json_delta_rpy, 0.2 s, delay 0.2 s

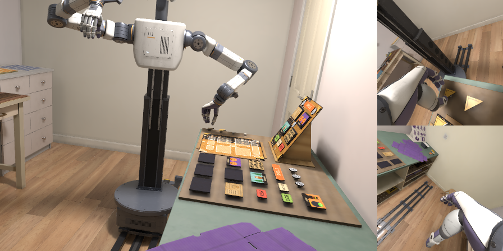R 479 -260 478, 0 0 -100, 100 0 0, 96, tips 15 -12 123, 21 106 124, 4 106 125, -13 107 122, -28 104 102. L 228 335 65, 0 0 -100, 80 60 0, 28, tips 15 -25 124, 24 -69 125, 6 -69 125, -10 -40 66, -22 -39 59. Base. Camera 2013 152 517, -96 3 -26, 1 99 10

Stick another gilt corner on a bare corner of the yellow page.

{"left": {"position": {"x": 0.7, "y": 0.0, "z": -9.9}, "rotation": {"roll": -0.4, "pitch": 0.3, "yaw": 0.5}, "grip": 0.29}}
